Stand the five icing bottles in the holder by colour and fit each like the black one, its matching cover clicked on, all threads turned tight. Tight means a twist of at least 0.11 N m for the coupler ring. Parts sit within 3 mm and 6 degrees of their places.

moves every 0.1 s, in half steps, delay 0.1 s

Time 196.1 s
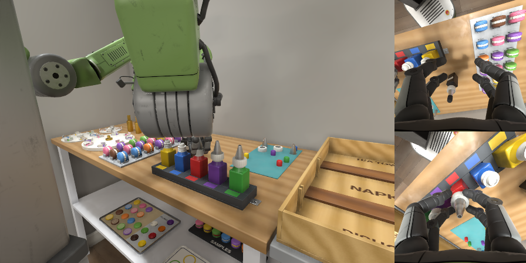C515 R500553394500600500478500597019t519477643i518512646m482521644r482487646e494510319 L453534435499600500442500581052t519534646i518466646m482466646r482534646e413498375

hold
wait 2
Rt500501500i500507500m500499500r500493500
Ri500505499r500495499
Ri500505499r500495499
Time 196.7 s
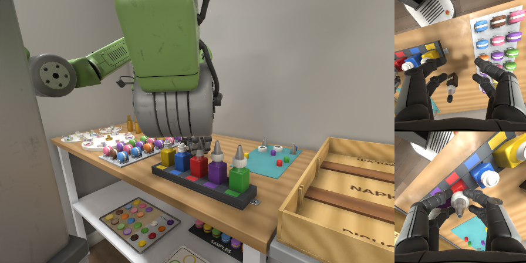C515 R500553394500600500478500597018t519480645i518514646m482525645r482485646e494510319 L453534435499600500442500581052t519534646i518466646m482466646r482534646e412498375

Ri500505498r500495498
R499500498i500506499r500492500
Ri500507501r500493501
Rt500498501i500505502m500500501r500496502
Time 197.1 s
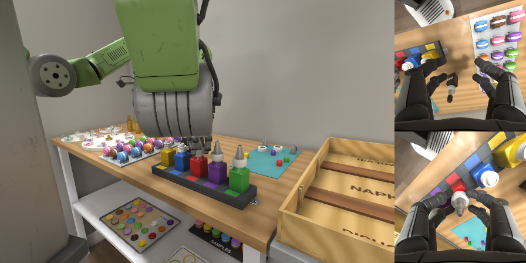C515 R500553394500600500478500597024t519480645i518521644m482524645r482478645e494510319 L453534435499600500442500581052t519534646i518466646m482466646r482534646e413498375

Rt499498501
Rt499498501i500501501
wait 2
R499484498t500498500i500499500m500499500r500501500
R499472498
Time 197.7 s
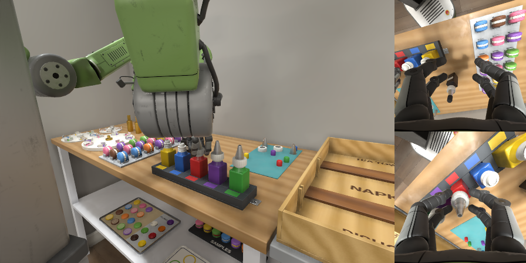C515 R500553394500600500478500597030t519478646i518525646m482524646r482475646e494509320 L453534435499600500442500581052t519534646i518466646m482466646r482534646e413498375

R498466496
R498466496
R499452498
R499442498
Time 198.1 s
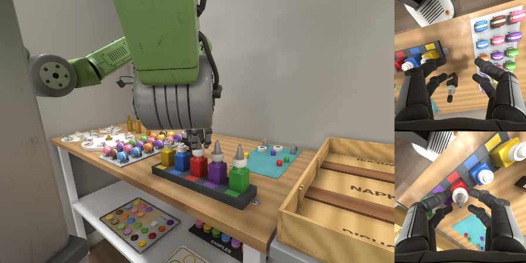C515 R500546394500600500478500597031t519476646i518524646m482523646r482476646e494505321 L453534435499600500442500581052t519534646i518466646m482466646r482534646e413498375

R499446498
R499462498
R499480498
hold
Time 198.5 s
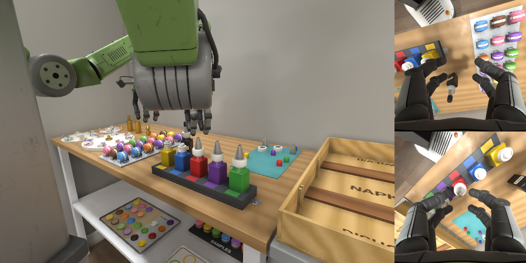C515 R500536394500600500478500597031t519476646i518524646m482523646r482476646e494500322 L453534435499600500442500581052t519534646i518466646m482466646r482534646e413498375

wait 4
R499500498
hold
hold
hold
B501499505
B502496518
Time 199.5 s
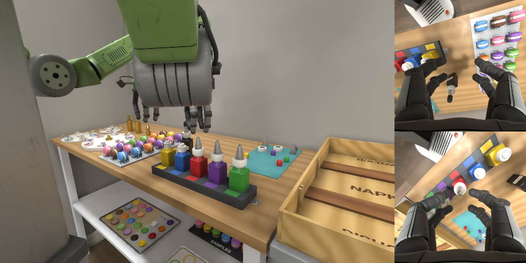C515 R500536394500600500478500597031t519476646i518524646m482523646r482476646e495500322 L453534435499600500442500581052t519534646i518466646m482466646r482534646e412498375

B505493537
R501500497 B507490553
B509488562
B509487562
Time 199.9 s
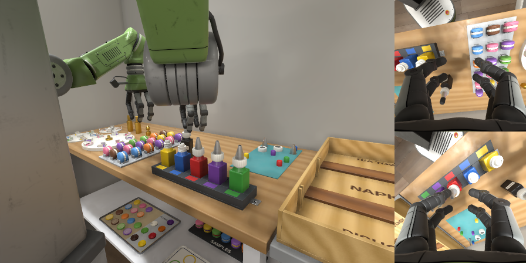C515 R495536401500600500467500594031t519476646i518524646m482523646r482476646e499500330 L444534436500600500433500574052t519534646i518466646m482466646r482534646e410498372

B508489554
B505492539
B502497520
hold
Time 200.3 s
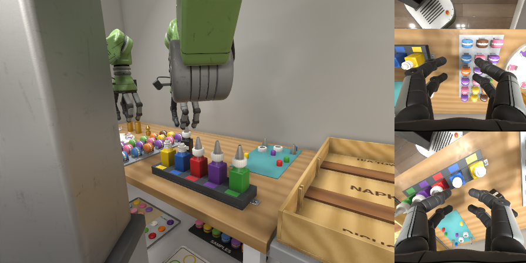C515 R489536410500600500454500589031t519476646i518524646m482523646r482476646e502500338 L434534438499600499423500564052t519534646i518466646m482466646r482534646e409498369

hold
hold
hold
hold
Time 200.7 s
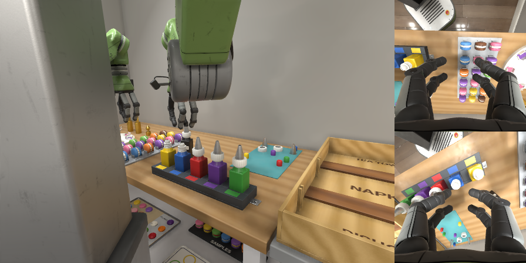C515 R488536409500600500454500589031t519476646i518524646m482523646r482476646e501500338 L432534437500600500423500564052t519534646i518466646m482466646r482534646e409498369

hold
hold
hold
hold
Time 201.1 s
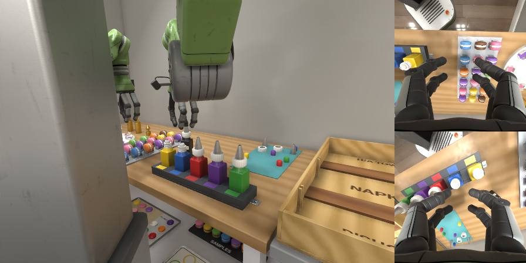C515 R489536409500600500454500589031t519476646i518524646m482523646r482476646e501500338 L433534437500600499423500564052t519534646i518466646m482466646r482534646e409498369

R510500513500496500500
R527502532502492498500
R552504563501486496500e493492548
R571504584503482495500e496490565
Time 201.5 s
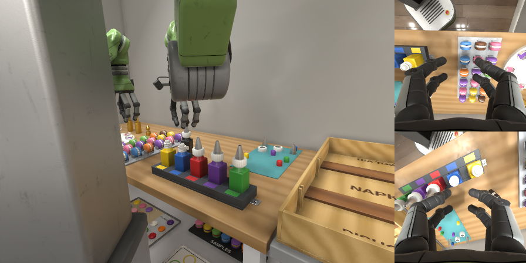C515 R492537414501600501451500587031t519476646i518524646m482523646r482476646e500499343 L433534437500600500423500564052t519534646i518466646m482466646r482534646e409498369

R587504596505478495500e502494579
R595506595505476495500e510500583
R601506592505476493500e518498582
R604504588507476493500e526494581
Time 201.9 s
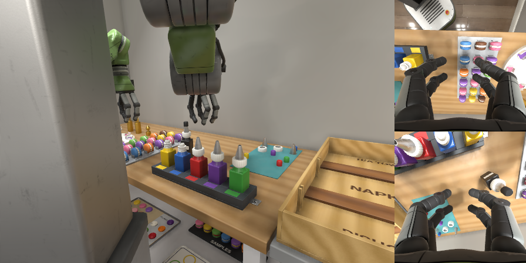C515 R510538433503600502438500578031t519476646i518524646m482523646r482476646e502498360 L433534437500600500423500564052t519534646i518466646m482466646r482534646e409498369

R607504583507476493500e534490578
R611504578507476495500
R614506576507476495500
R618506571509476495500
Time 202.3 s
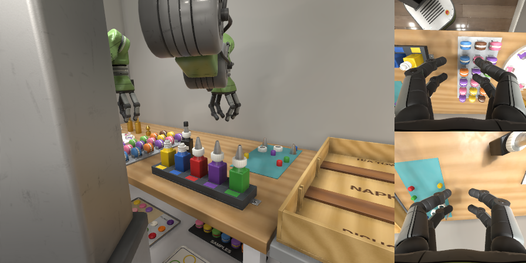C515 R532540451506600506425500567031t519476646i518524646m482523646r482476646e510495377 L433534437500600500423500564052t519534646i518466646m482466646r482534646e409498369

R619506565509476495500
R622508559507476495500
R621522553507476495500
R614540546507478495500
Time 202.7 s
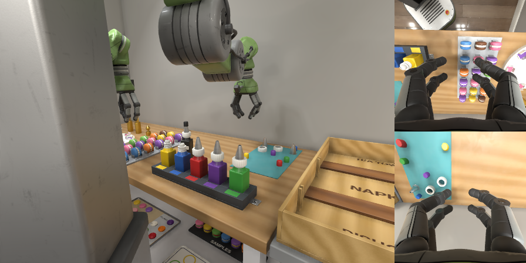C515 R557542464506599511415500553031t519476646i518524646m482523646r482476646e523491390 L433534437500600500423500564052t519534646i518466646m482466646r482534646e408498369

R592566533507484495500
R566582522505488495500
R534578511
R511554504504498497500
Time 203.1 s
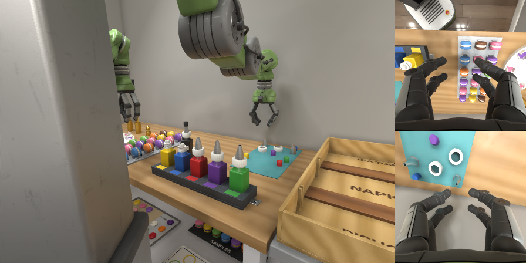C515 R575556471507599514410500543031t519476646i518524646m482523646r482476646e532490396 L433534437499600500423500564052t519534646i518466646m482466646r482534646e408498369

R500530498
R495512497
hold
R498500498
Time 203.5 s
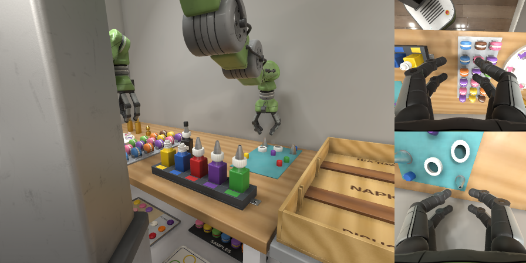C515 R576562472507599515410500543031t519476646i518524646m482523646r482476646e532492396 L433534437500600500423500564052t519534646i518466646m482466646r482534646e408498369

hold
hold
hold
hold
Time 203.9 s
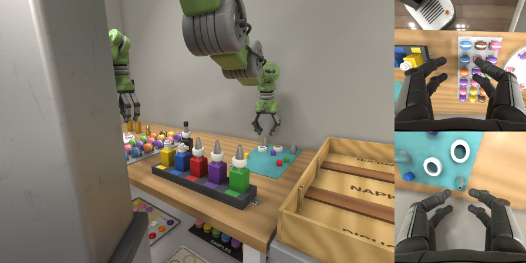C515 R576563472507599515410500543031t519476646i518524646m482523646r482476646e532492396 L433534437499600500423500564052t519534646i518466646m482466646r482534646e408498369

R495494497
hold
R496496499
hold
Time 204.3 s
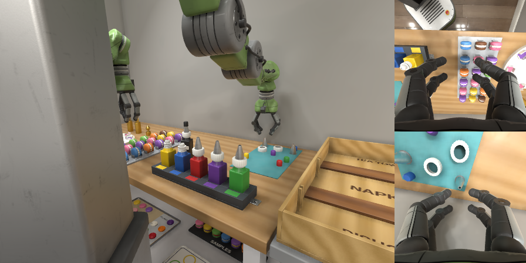C515 R575562472507599515410500543031t519476646i518524646m482523646r482476646e532492396 L433534437500600500423500564052t519534646i518466646m482466646r482534646e408498369

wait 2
R498504498t500503500i500496500m500496500r500504500
R500514498
R500524498502498500500t500503500i500496500m500496500r500504500
R500528498t500503500i500496500m500496500r500504500
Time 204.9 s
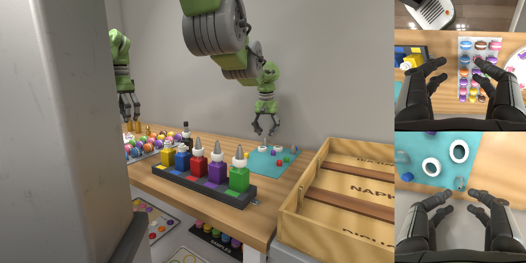C515 R576564472507599515410500543026t519479646i518521646m482520646r482479646e532492396 L433534437500600500423500564052t519534646i518466646m482466646r482534646e408498369

R500526498t500503500i500496500m500496500r500504500
R498520498t500503500i500496500m500496500r500504500
R498512498t500503500i500496500m500496500r500504500
R498506498t500503500i500496500m500496500r500504500
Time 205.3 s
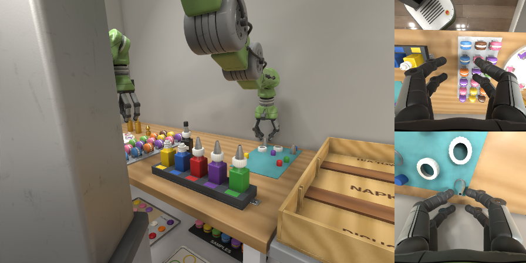C515 R576570472507598516409500542018t519482646i518517646m482516646r482483646e532493397 L433534437499600500423500564052t519534646i518466646m482466646r482534646e408498369

Rt500503500i500496500m500496500r500504500
Rt500503500i500496500m500496500r500504500
Rt500503500i500496500m500495500r500504500
Rt500499500i500501500r500504500
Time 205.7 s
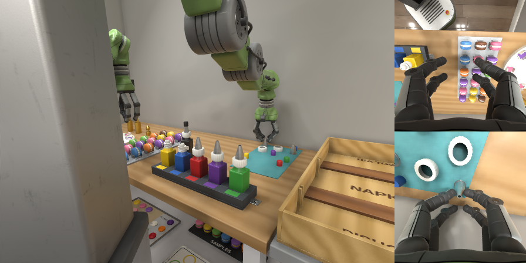C515 R576571472507598516409500542012t519485646i518513647m482512646r482488646e532493397 L433534437500600500423500564052t519534646i518466646m482466646r482534646e408498369

Ri500501500m500495500r500505500
R498498498t500498500m500495500r500505500
Rm500495500r500505500
Rt500501500i500497499m500498499r500502499
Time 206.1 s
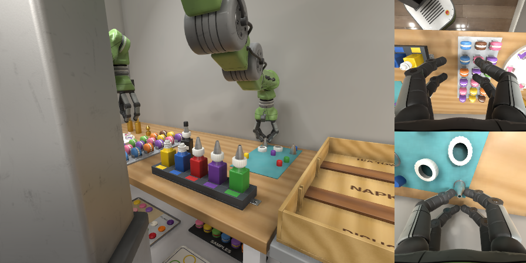C515 R576571472507598516409500542014t519484646i518514647m482507647r482492647e532493397 L433534437499600500423500564052t519534646i518466646m482466646r482534646e408498369

Rt500505499i500491497m500493497r500507497
Rt500504501i500495500m500498500r500503500
Rt500501500i500499500m500498499r500502499
Rt500503498i500495498m500493497r500507497
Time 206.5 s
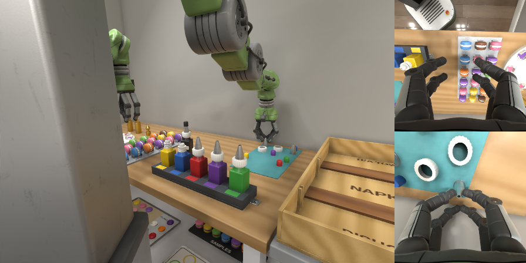C515 R576571472507598516409500542011t519485647i518512647m482506647r482493647e532493397 L433534437500600500423500564052t519534646i518466646m482466646r482534646e408498369

R498496498t500506496i500490495m500489494r500511494
R498480498t500506497r500510495
R495456497t500506498m500489495r500511495
R484420490500494500500i500491497
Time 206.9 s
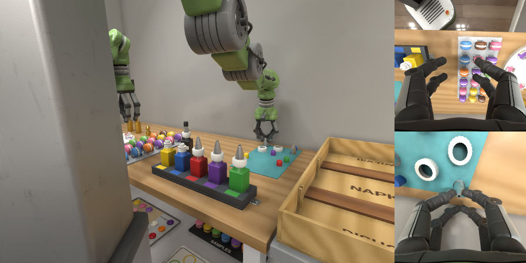C515 R576568472507598516409500542009t519485646i518511646m482505646r482494646e532493396 L433534437499600500423500564052t519534646i518466646m482466646r482534646e408498369

R469396482500486500500
R443392470500476500500
R419406460498468500500
R398430451498460500500
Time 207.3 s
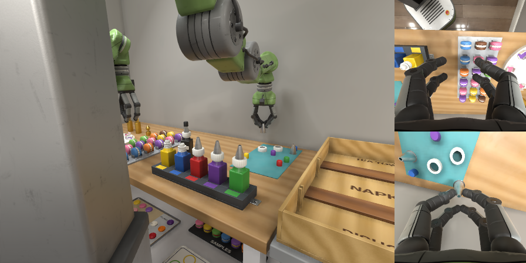C515 R568549468506598518405500531009t519485646i518511646m482505646r482494646e525494388 L433534437499600499423500564052t519534646i518466646m482466646r482534646e408498369

R385452448498454500500
R377470446498452500500e442506440 Le500502502
R377476446498452500500
R377480446498452502500
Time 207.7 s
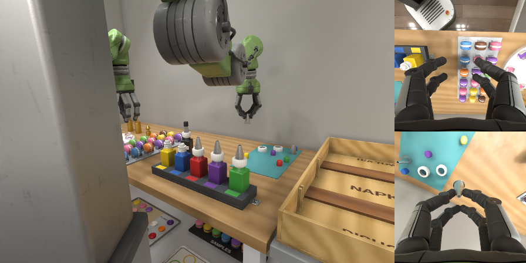C515 R545539458501598519400501500009t519485646i518511646m482505646r482494646e513496375 L433534437499600499423500564052t519534646i518466646m482466646r482534646e409498369

R376480444496452503500
R374478444498452500500
R377478446498450500500
R376480444498450502500
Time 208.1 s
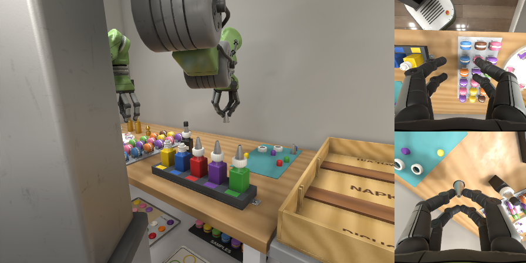C515 R520535447495598517405501468009t519485646i518511646m482505646r482494646e505496363 L433534437499600499423500564052t519534646i518466646m482466646r482534646e409498369

R378480441498448502500
R378482439498446500500e479506457
R379486437498444500500e484508462
R383490433498442502500e490504461
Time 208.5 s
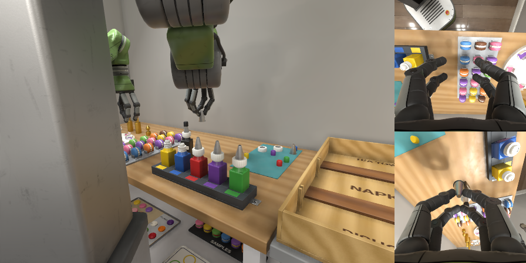C515 R495531435490598514423501436009t519485646i518511646m482505646r482494646e500497353 L433534437500600499423500564052t519534646i518466646m482466646r482534646e409498369

R388498428498438502500e494500460
R404518429498440502500
R424534439498448500500
R453542458498466500500
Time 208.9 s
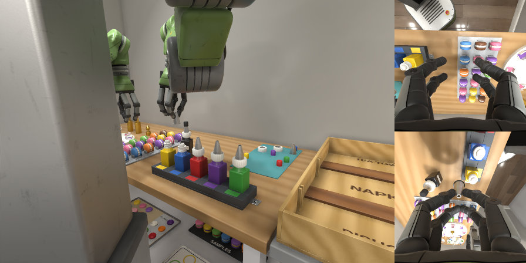C515 R474532421485599508455501411009t519485646i518511646m482505646r482494646e500498345 L433534437500600500423500564052t519534646i518466646m482466646r482534646e409498369

R478542477498482502500
R495528491
R499512496500498502500
R500504498
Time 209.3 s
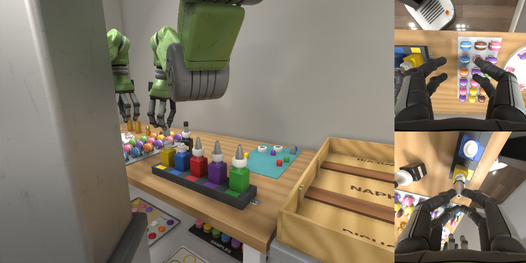C515 R470539417484598506466500406009t519485646i518511646m482505646r482494646e501501343 L433534437500600499423500564052t519534646i518466646m482466646r482534646e409498369

hold
hold
hold
hold
hold
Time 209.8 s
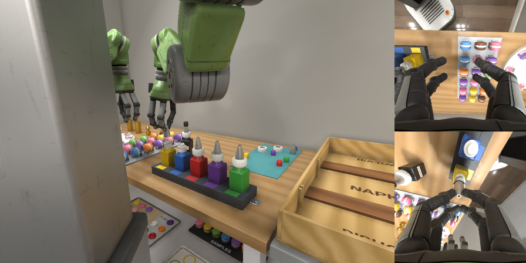C515 R470540417483598506466500406009t519485646i518511646m482505646r482494646e501501343 L433534437500600500423500564052t519534646i518466646m482466646r482534646e409498369

R502500498
R502500498
R502500498
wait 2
R499508494
R497518492
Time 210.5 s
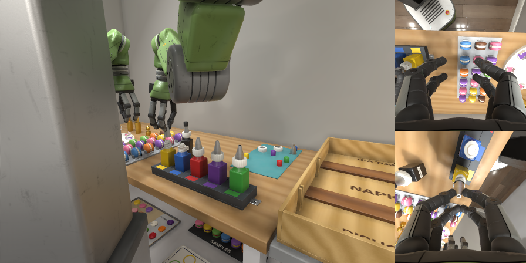C515 R470540417483598506466500406009t519485646i518511646m482505646r482494646e501501342 L433534437500600500423500564052t519534646i518466646m482466646r482534646e409498369

R497524494
R498522498
R500514498
R500506498
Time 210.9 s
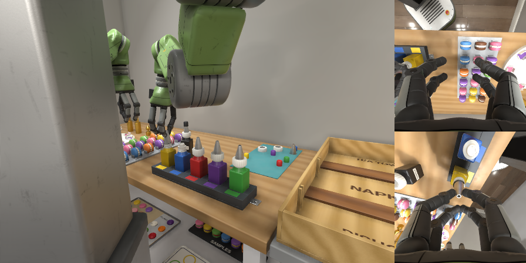C515 R469545416483598506466500406009t519485646i518511646m482505646r482494646e501503341 L433534437500600500423500564052t519534646i518466646m482466646r482534646e409498369

hold
hold
hold
R500498498t500503499i500496498m500494498r500505498
R500496498t500500499i500499500m500499500r500501500
